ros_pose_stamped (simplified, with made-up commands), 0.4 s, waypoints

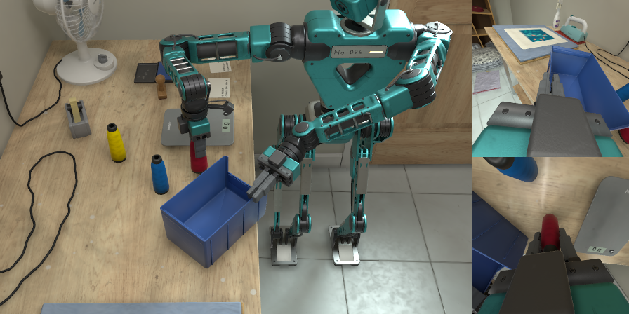R 335 -457 97, 0 0 -100, -94 -34 0, 35. L 531 -309 131, 72 -65 -24, -66 -75 0, 7. Camera 1315 -357 1075, -69 0 -72, 1 100 0
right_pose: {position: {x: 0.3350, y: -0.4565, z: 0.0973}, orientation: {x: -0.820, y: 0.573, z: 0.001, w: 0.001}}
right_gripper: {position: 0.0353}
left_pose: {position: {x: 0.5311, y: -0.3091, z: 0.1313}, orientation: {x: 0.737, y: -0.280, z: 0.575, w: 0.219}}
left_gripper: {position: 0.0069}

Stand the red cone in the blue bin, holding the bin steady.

right_pose: {position: {x: 0.3351, y: -0.4566, z: 0.1241}, orientation: {x: -0.820, y: 0.573, z: 0.001, w: 0.000}}
right_gripper: {position: 0.0263}
left_pose: {position: {x: 0.5310, y: -0.3091, z: 0.1314}, orientation: {x: 0.737, y: -0.280, z: 0.575, w: 0.220}}
left_gripper: {position: 0.0002}
